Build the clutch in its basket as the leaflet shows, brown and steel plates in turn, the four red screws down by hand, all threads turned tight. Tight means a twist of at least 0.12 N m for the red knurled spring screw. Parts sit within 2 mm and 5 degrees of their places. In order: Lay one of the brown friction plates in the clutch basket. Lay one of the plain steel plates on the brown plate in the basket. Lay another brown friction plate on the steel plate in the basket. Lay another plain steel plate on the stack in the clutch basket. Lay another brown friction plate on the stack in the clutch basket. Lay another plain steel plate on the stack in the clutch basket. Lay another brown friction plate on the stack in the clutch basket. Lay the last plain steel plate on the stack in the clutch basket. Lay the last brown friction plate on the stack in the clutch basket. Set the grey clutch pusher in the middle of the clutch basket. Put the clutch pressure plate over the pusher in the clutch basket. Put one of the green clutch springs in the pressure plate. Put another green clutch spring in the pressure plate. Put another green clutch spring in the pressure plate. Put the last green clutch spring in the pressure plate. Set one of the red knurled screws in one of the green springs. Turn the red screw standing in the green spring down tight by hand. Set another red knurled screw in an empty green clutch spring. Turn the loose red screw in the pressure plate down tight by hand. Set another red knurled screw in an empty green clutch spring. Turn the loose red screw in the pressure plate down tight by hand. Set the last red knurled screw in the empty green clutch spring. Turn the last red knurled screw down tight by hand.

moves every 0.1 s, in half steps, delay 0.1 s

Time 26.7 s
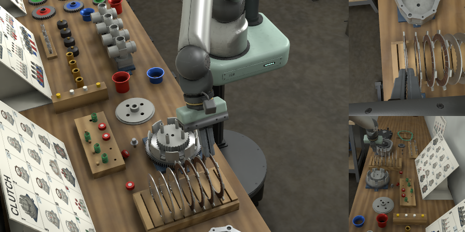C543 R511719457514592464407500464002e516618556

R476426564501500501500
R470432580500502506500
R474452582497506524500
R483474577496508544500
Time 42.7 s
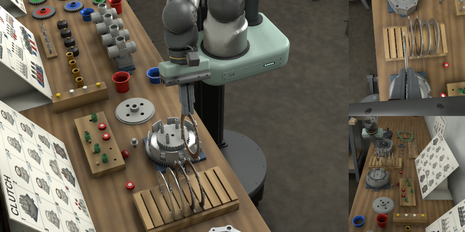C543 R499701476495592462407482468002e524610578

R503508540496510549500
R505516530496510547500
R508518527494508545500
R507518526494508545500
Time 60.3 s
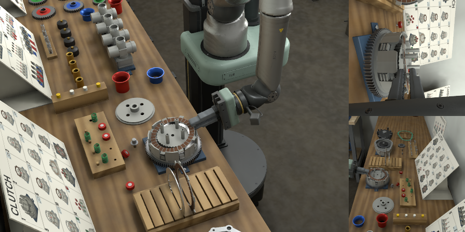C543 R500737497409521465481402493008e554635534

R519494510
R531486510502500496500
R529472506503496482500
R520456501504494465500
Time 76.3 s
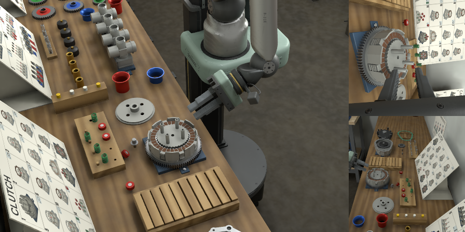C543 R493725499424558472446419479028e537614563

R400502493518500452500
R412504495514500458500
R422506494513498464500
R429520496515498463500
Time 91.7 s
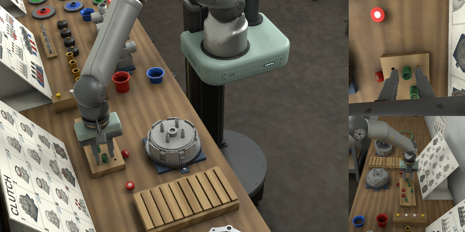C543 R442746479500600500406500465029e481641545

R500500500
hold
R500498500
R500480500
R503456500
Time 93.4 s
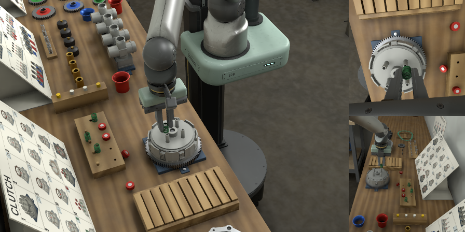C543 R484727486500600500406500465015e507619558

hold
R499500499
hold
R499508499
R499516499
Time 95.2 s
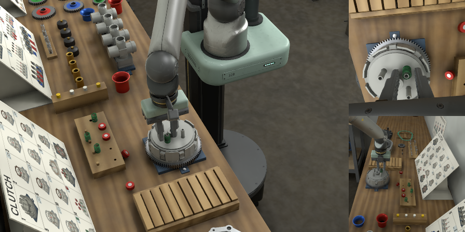C543 R484735485500600500406500465026e505622555

R489460499
R452462503500500500503
R409476506e460510509
R381490507
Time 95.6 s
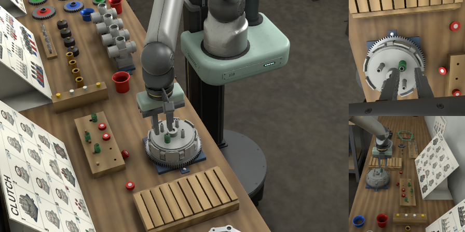C543 R477728486499600500406499465029e502621558

R372500507
R371504505
R375508507
R402530507500500500500
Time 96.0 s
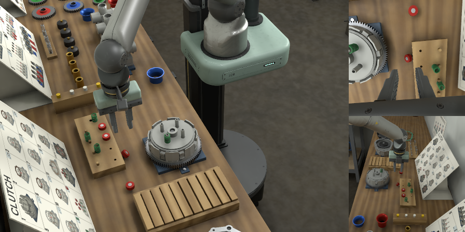C543 R448727487500600500406500465029e489629556

R432552504
R463554501
R487542501
R500522500
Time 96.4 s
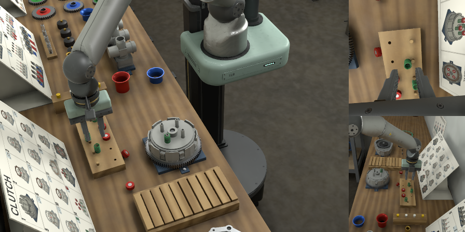C543 R435737488500600500406500465029e481636552

hold
R500500500
hold
R500502500
R500512500
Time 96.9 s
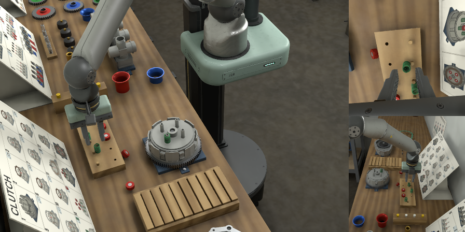C543 R435739488500600500406500465029e481636552

R500524500
R501530499
R501526499
R500516500
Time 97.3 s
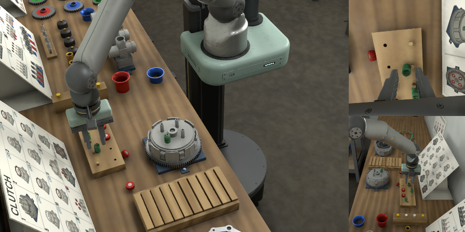C543 R435745488500600500406500465029e480638551

R499506501500500500471
R500500500
hold
hold
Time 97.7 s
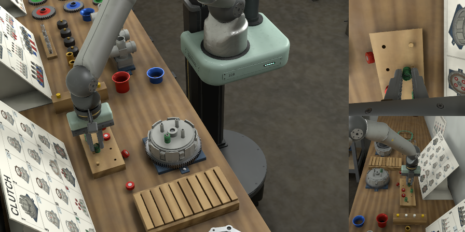C543 R435746488500600500406500465015e480638550

R500496500
R500478500
R503454500
R514426501
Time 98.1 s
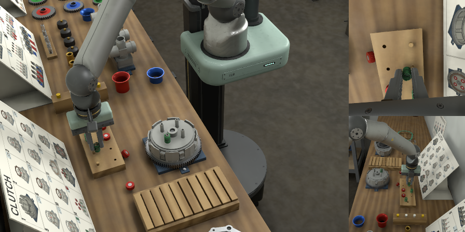C543 R435742488500600500406500465015e481636552

R534408502
R571422501
R603448502
R622474502
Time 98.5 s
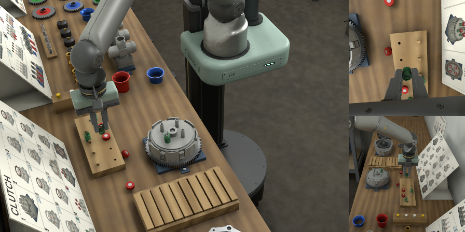C543 R447725488500600499406499465015e493625558

R626492503
R627500502
R626500503e548476518
R619502504e542480517
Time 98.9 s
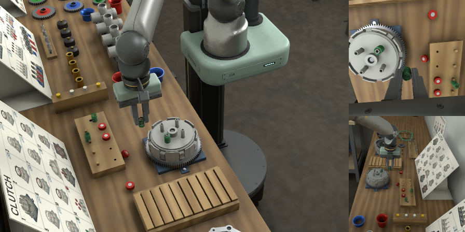C543 R479723489499600500406499465015e506618562

R602504503
R567514500
R530524500
R508518501
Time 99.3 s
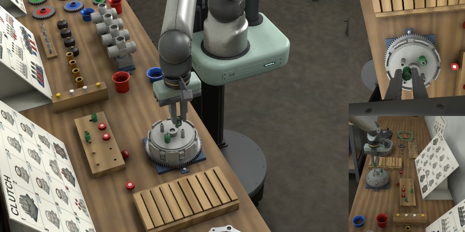C543 R494725489500600500406500465015e511616562

hold
hold
hold
R500508497
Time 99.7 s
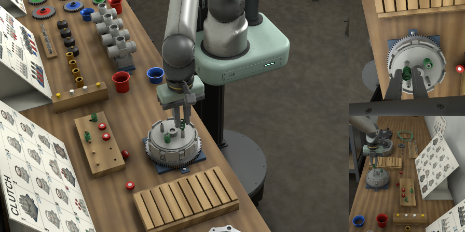C543 R495727489500600500406500465015e511617562

R500518497
R500526497
R500528500
R500526500
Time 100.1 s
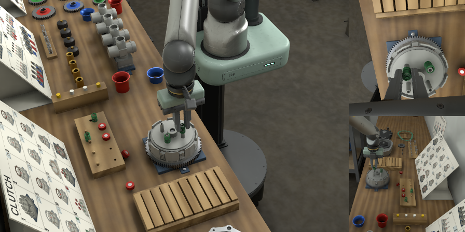C543 R495732489500600500406500465015e510618559

R500520500
R500510500
hold
hold
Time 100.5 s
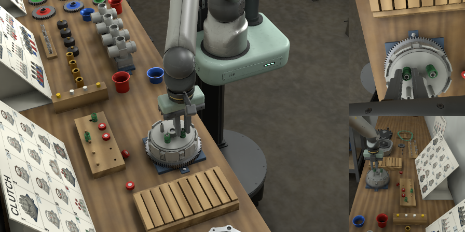C543 R495735489500600500406500465015e509619558

R500500500500500500511
hold
hold
hold
R500496500
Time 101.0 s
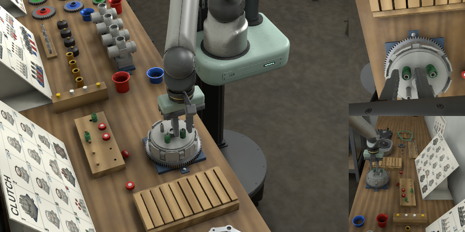C543 R495735489500600500406500465026e509619558

R500480500
R493464501
R460462506500500500503
R426470513
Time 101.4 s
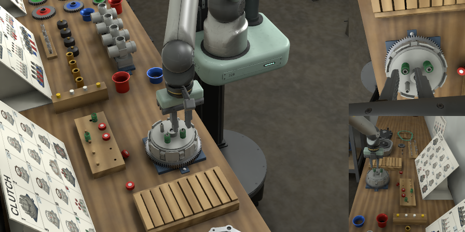C543 R491729489500600500406500465029e509617561

R400482517
R387494517
R380500518
R380502518
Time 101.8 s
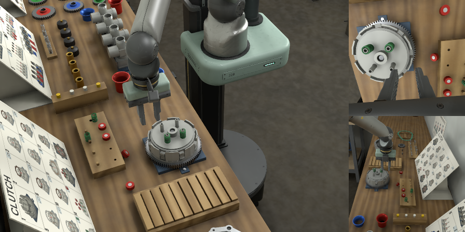C543 R467726493500600500406500465029e501620562

R380500518
R380502518e441528499
R386508519
R394516516
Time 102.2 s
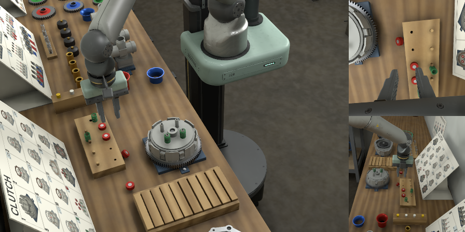C543 R440727498500600500406500465029e488626562

R421536511
R450554507
R474552504
R491538502
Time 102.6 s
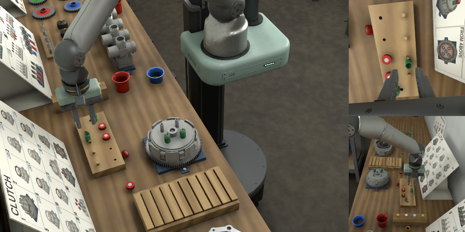C543 R427737500500600500406500465029e479633559

R500520500
hold
hold
hold
R501512499
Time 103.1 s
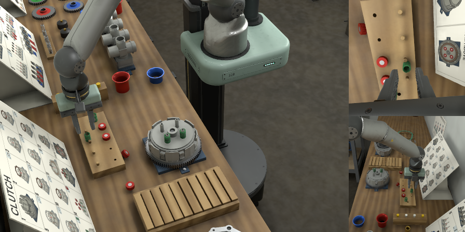C543 R427739500500600500406500465029e479634558

R501524499
R500528500
R500524500
R500516500
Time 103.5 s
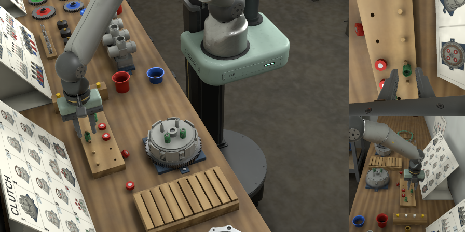C543 R427745500500600500406500465029e477636557

R500506500500500500471
hold
hold
hold
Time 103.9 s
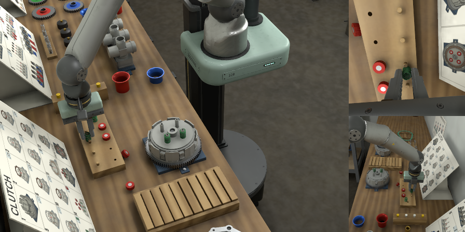C543 R428746500500600500406500465015e477637556

R500496500
R500480500
R501458499
R510432499
R526414499
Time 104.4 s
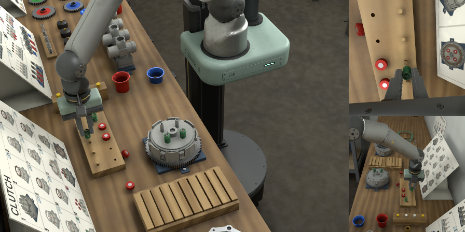C543 R428736499500600500406500465015e480633559

R558422496
R591444494
R611470492
R618490491
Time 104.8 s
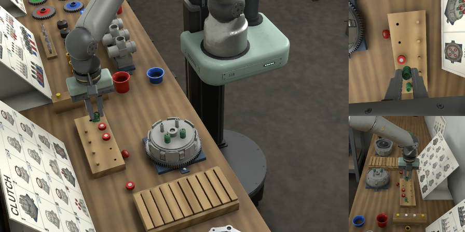C543 R447723498499600500406499465015e493622563

R620498490
R618500491
R608502492
R591504494e529488509
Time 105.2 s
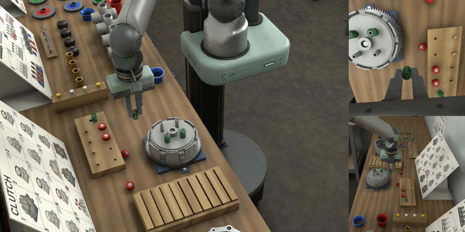C543 R472723496500600500406499465015e506617565

R558512496
R526520499
R507516499
hold
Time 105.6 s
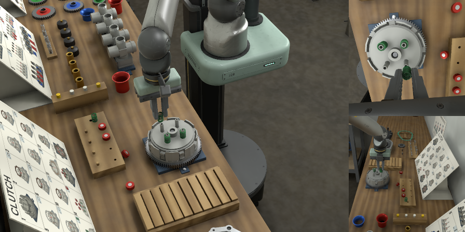C543 R481726496500600500406500465015e507616565

hold
hold
R500510500
R501518499
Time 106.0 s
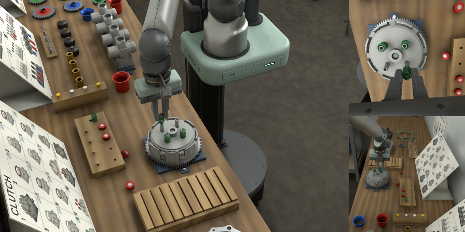C543 R481727496500600500406500465015e507617565

R501526499
R500528500
R499526499
R500522500
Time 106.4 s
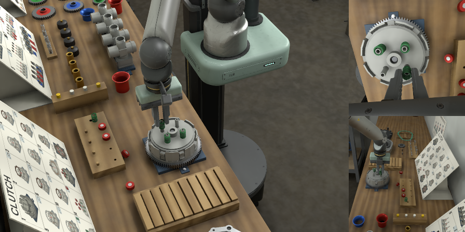C543 R481733495500600500406500465015e505618562

R500512500
hold
hold
R500500500500500500511
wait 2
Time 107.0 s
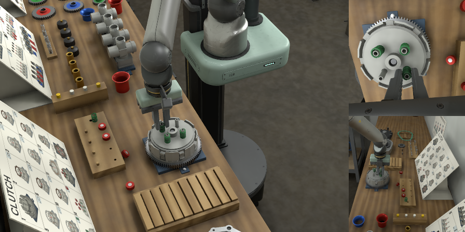C543 R481735495500600500406500465015e504619561

hold
hold
hold
R500496500
R499480501
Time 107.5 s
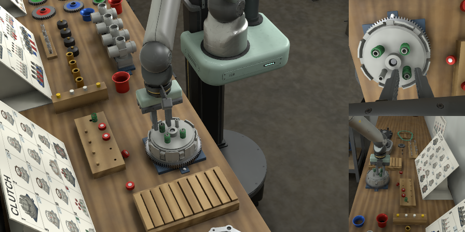C543 R481735495500600500406500465026e505619561

R493464504
R464462516500500500503
R430472533
R404486545
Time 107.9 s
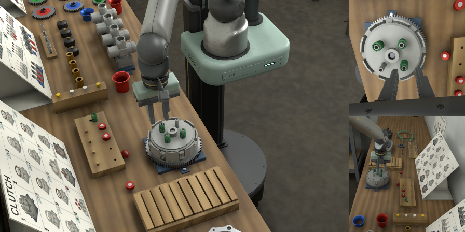C543 R473727499500600500406500465029e505617566

R392496550
R391500552
R391500552
R392506550
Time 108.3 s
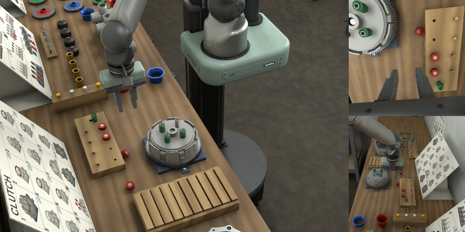C543 R451726509500600500406500465029e496619570

R398514548
R424534538
R452552524
R475552511
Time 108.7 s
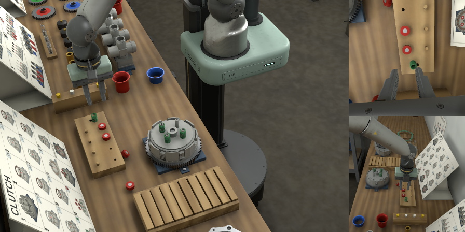C543 R432732519501600500406500465029e486624570

R490538504e478516496
R500520500
hold
hold
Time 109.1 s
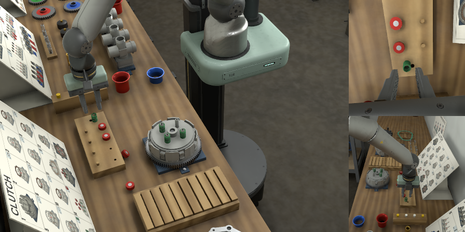C543 R430739520500600500406500465029e483626569

hold
R499514499
R499526499
R500530500
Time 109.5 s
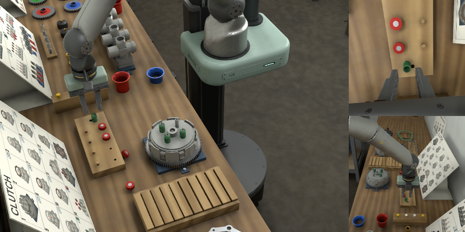C543 R430741520500600500406500465029e482627568

R500524500
R500514500
R500506500500500500471
hold
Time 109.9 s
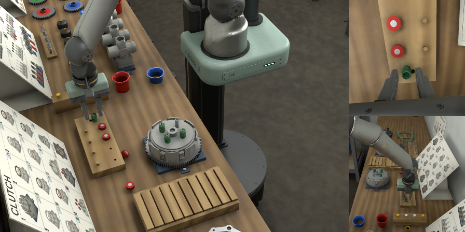C543 R430745520500600500406500465029e480629567

hold
hold
R500496500
R500480500
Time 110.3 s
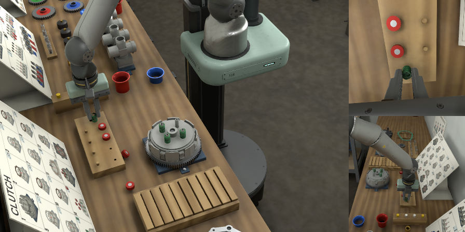C543 R430745520500600500406500465015e480628567

R501460499
R509434498
R523416493
R553420482
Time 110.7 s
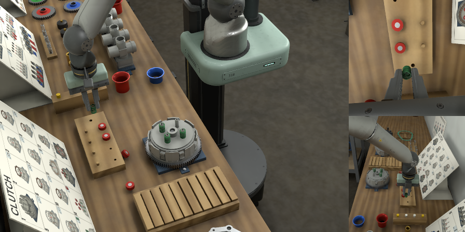C543 R432732519500600500406500465015e487623571

R582440472
R600466468
R608488465
R611498463
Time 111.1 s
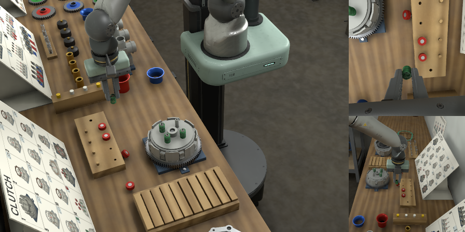C543 R453723512500600500406500465015e501616572

R613500464
R613502464
R610502464
R600502468
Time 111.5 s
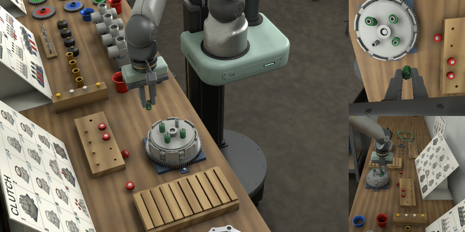C543 R478723504500600500406500465015e510614571

R584504474
R552516483
R522524491
R506516498
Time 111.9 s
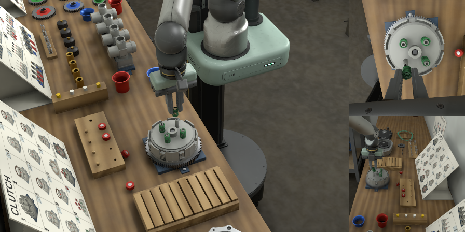C543 R491726499500600500406500465015e513614569

hold
R499500501
hold
hold
